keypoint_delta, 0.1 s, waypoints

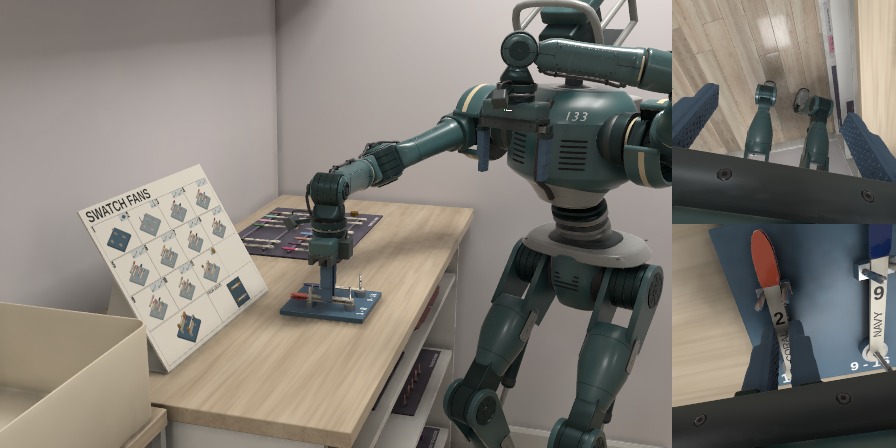R -14 556 1514, -1 100 0, 29 1 96, 11. L 313 292 1433, 0 100 0, -72 0 70, 110. Base. Camera 1399, 0 26 96, 100 0 0

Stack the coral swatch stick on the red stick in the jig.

R500502499496501490504500514 B500500500
